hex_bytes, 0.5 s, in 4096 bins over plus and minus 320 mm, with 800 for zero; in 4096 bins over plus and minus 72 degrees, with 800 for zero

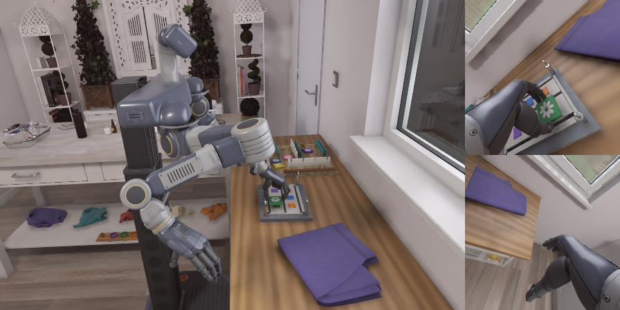R -124 556 602, 0 100 0, 96 0 -27, 96, tips 15 -12 123, 21 106 124, 4 106 125, -13 107 122, -28 104 102. L 142 688 1124, 1 100 -1, -100 1 5, 47, tips 14 -14 124, 24 -76 126, 6 -76 126, -10 -43 56, -22 -42 51. Base. Camera 755, -2 40 92, 100 5 0

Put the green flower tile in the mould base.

8037FA7FD8008008000008008008008008008008008008008008008008008008007F4805804800800800A9C800800800800800800800800800800800800800800800800800800
